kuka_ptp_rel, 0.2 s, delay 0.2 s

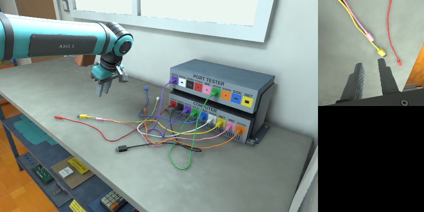R joints -7 -11 110 25 82 -95, 524 148 139, -5 42 -91, -99 -14 -1, 25. Base. Camera 99 -491 465, 68 57 -46, 65 -76 1

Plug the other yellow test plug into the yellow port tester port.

PTP_REL {A1 -2.87, A2 1.16, A3 1.42, A4 -0.23, A5 -1.12, A6 -4.03}
